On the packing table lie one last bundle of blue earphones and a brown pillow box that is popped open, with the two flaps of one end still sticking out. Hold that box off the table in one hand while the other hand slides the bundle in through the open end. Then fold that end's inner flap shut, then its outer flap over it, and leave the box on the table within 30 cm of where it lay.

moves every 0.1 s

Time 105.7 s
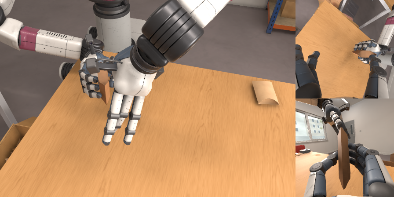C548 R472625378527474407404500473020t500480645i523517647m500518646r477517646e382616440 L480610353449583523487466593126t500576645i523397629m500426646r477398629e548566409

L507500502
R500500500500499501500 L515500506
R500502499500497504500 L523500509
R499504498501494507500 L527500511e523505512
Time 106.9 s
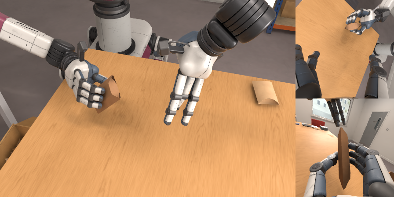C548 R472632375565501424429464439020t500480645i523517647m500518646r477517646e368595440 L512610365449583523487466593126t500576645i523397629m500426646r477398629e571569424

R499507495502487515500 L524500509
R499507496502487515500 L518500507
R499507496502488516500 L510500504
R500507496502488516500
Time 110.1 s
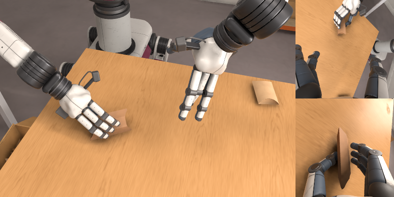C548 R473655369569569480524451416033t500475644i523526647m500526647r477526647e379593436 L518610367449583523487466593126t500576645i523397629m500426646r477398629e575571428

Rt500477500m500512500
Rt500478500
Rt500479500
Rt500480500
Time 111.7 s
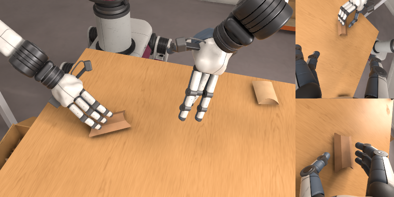C548 R466651377569570480524451416068t500449646i523535647m500535647r477535647e371587438 L518610367449583523487466593126t500576645i523397629m500426646r477398629e575571428

R480472516t500501500
R479469516t500512500
R479470516t500514500
R482475514t500512499 L500501500
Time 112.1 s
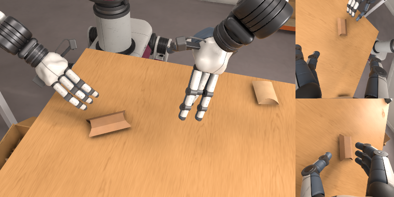C548 R458638384569570479524451416060t500457646i523535647m500535647r477535647e360575444 L518610367449583523487466593126t500576645i523397629m500426646r477398629e575571428

R487480511e483490510
R493489506e490498505
Rt500502500e496501501
hold
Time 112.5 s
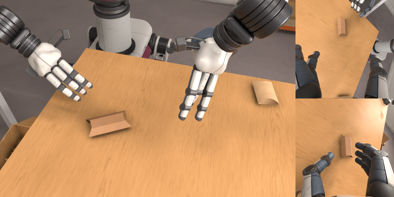C548 R455634386569570480525451416055t500462645i523535647m500535647r477535647e356572446 L518610367449583523487466593126t500576645i523397629m500426646r477398629e575571428

hold
hold
hold
hold
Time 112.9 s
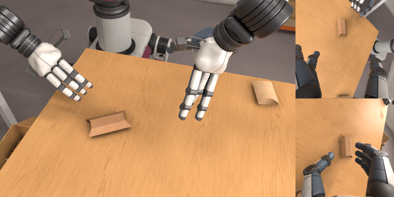C548 R455634386569570480525451416055t500463645i523535647m500535647r477535647e356572446 L518610367449583523487466593126t500576645i523397629m500426646r477398629e575571428

hold
hold
hold
hold
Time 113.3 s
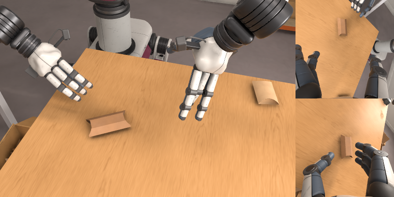C548 R455634386569570480525451416055t500463645i523535647m500535647r477535647e356573446 L518610367449583523487466593126t500576645i523397629m500426646r477398629e575571428

hold
hold
hold
hold
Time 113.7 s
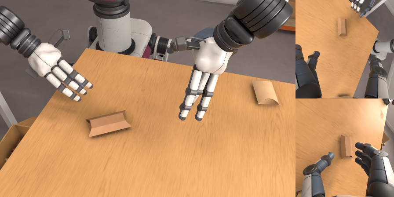C548 R455634386569570480525451416055t500463645i523535647m500535647r477535647e356573446 L518610367449583523487466593126t500576645i523397629m500426646r477398629e575571428

done
